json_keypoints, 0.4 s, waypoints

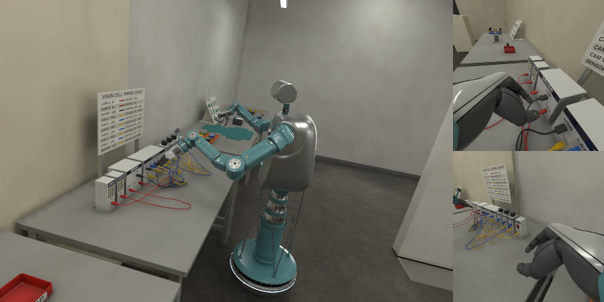R 516 -402 233, -22 63 -74, 94 34 0, 16, tips 15 25 124, 15 69 125, 7 43 74. L 651 417 159, 69 -6 -72, 2 -99 10, 10, tips 15 -29 124, 15 -64 125, 6 -44 74. Base. Camera 103 1613 694, 16 -94 -31, -97 -22 14
{"right": {"points": [542.7, -477.4, 322.5, 499.2, -407.8, 233.1, 533.1, -395.6, 233.3], "thumb": [14.6, 25.1, 123.8], "index": [14.9, 68.9, 125.4], "middle": [6.6, 43.4, 74.3]}, "left": {"points": [567.5, 424.4, 245.5, 650.9, 402.2, 160.8, 650.3, 432.1, 157.7], "thumb": [15.1, -28.9, 124.1], "index": [15.1, -64.4, 125.1], "middle": [6.4, -43.7, 74.4]}, "base": [0.0, 0.0, 0.000]}

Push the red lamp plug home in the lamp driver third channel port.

{"right": {"points": [542.8, -477.2, 322.2, 499.1, -407.7, 232.8, 533.1, -395.5, 232.9], "thumb": [14.1, 25.4, 123.8], "index": [14.7, 68.6, 125.4], "middle": [6.6, 43.7, 73.9]}, "left": {"points": [563.4, 477.5, 210.5, 648.0, 450.8, 128.3, 647.9, 481.0, 124.0], "thumb": [15.1, -28.4, 124.2], "index": [14.8, -65.1, 125.2], "middle": [6.4, -43.6, 74.7]}}
